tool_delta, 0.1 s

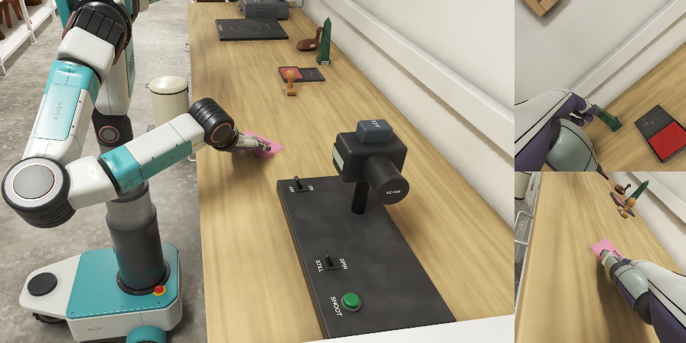R -41 568 802, 2 100 3, 47 -4 88, 26, tips 55 104 74, 27 141 91, 5 149 97, -18 141 93, -40 120 81. L 78 277 1418, 0 100 0, -99 0 -16, 93, tips 15 10 122, 21 -103 119, 4 -105 123, -13 -106 119, -28 -102 98. Camera 1431, 1 58 81, 100 -2 0

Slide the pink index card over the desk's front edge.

R513447501505501495485t500500500i500500500m501488511r500500500l500500500 L500500500500500500500
